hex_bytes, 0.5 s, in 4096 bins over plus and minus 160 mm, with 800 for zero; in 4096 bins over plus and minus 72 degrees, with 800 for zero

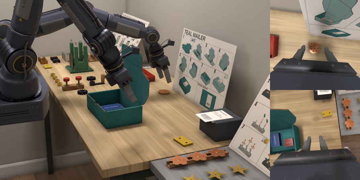R -13 478 1311, 41 90 15, 35 0 -94, 28. L 142 564 1811, 31 94 14, 40 0 -92, 68. Base. Camera 640, 0 33 95, 100 0 0

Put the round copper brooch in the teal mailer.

800800800800800800BED800800800800800800435800800800
